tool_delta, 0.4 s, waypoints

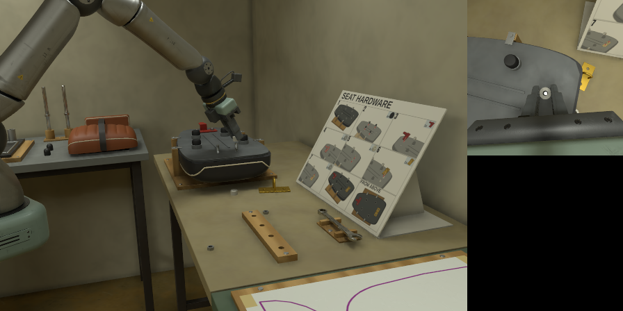R -3 269 1305, 41 87 27, 55 0 -84, 18. Base. Camera 418, -1 25 97, 100 4 0

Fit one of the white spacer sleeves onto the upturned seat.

R496500508500500500482 B500500500
